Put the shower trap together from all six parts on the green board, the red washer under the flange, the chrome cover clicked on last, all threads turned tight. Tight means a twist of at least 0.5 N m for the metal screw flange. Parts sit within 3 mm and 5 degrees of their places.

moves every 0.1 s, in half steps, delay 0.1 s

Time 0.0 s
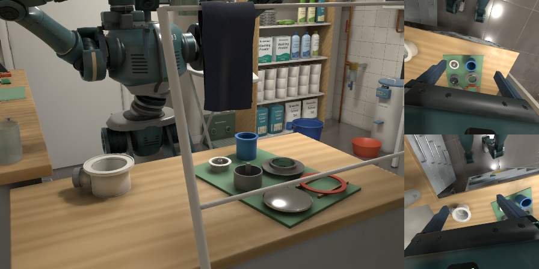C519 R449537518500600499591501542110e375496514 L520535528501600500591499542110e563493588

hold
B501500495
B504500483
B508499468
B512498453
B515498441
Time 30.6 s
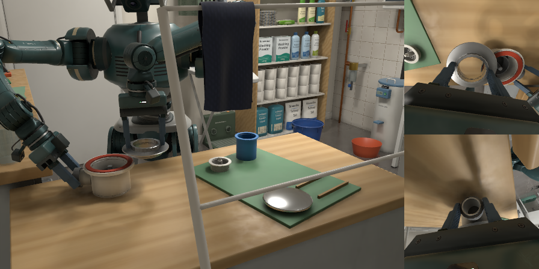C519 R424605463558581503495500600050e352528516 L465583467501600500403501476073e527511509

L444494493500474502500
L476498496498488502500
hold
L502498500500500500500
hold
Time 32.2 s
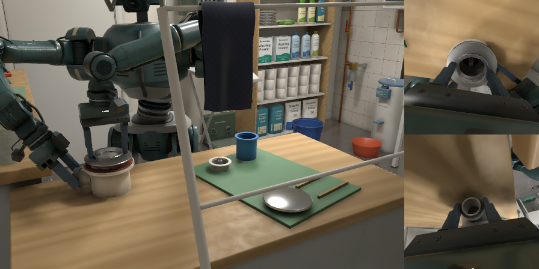C519 R424605463558582503495500600050e352528516 L444587464500600500408500461073e505517506

L500510500
hold
hold
R500500500500500500500 L502506500500542500500
L502506500498586500500
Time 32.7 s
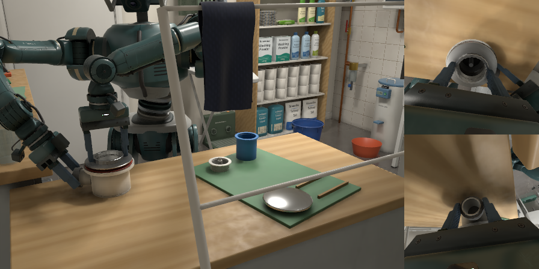C519 R424605463558581503495500600050e352529516 L444589464500600500408500462073e504518506

L502506500498604500500
L500506500500604500500
L500506500500604500500e506510498
L500506500500606500500
L500504500500606500500
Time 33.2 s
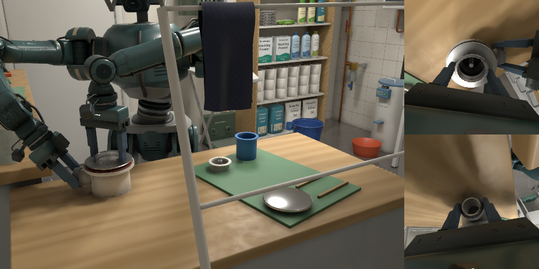C519 R424605463558581503495500600050e352528516 L444589464500600500412500548073e506521505

L500504500498606500500
L500504500498604500500
L500504500498606500500
L500504500498606500500
L500504500498604500500
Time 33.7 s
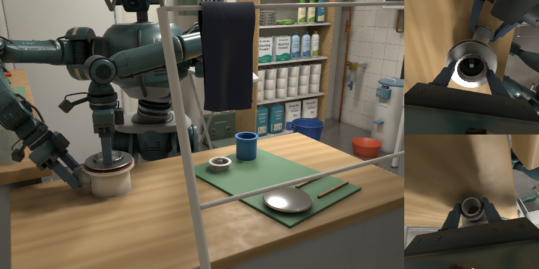C519 R424605463558581503495500600050e352528516 L444590464500600500490500600073e507525504

L500504502498606502500
L500504502498606502500e504504498
L500504502498606502500
L500504500498604500500
L500504500498606502500
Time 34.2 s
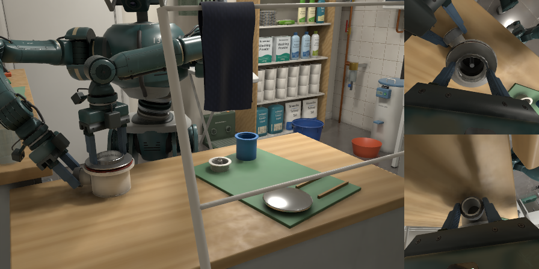C519 R424605463558582502495501600050e352528516 L445590464501600500577499564073e507527503

L500504502498606502500
L500502502498606502500
L500502502500606502500
L500502502500604502500
L500502502500598502500
